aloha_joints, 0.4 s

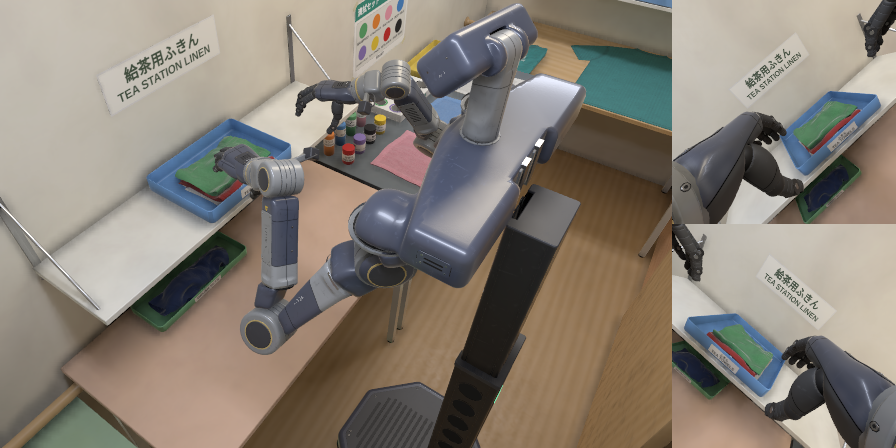R joints 38 54 -46 127 34 -93 29, 484 -127 527, 40 14 -91, 87 24 42, 73, tips 15 3 125, 21 91 125, 4 91 125, -13 91 121, -28 92 108. L joints 35 48 -38 128 33 -96 21, 484 143 527, 40 -13 -91, -87 24 -42, 73, tips 15 -2 125, 22 -91 125, 4 -91 126, -12 -91 122, -27 -89 109. Torso joints 837. Base. Camera -180 735 1279, 40 -57 -72, -82 -57 0
[0.608, 0.845, -0.656, 2.228, 0.570, -1.668, 0.365, 0.76, 0.015, -0.002, 0.125, 0.022, -0.091, 0.125, 0.004, -0.091, 0.126, -0.012, -0.091, 0.122, -0.027, -0.089, 0.109, 0.663, 0.935, -0.799, 2.224, 0.590, -1.619, 0.503, 0.76, 0.015, 0.003, 0.125, 0.021, 0.091, 0.125, 0.004, 0.091, 0.125, -0.013, 0.091, 0.121, -0.028, 0.092, 0.108, 0.837, 0.000, 0.000, 0.000]

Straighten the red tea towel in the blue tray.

done
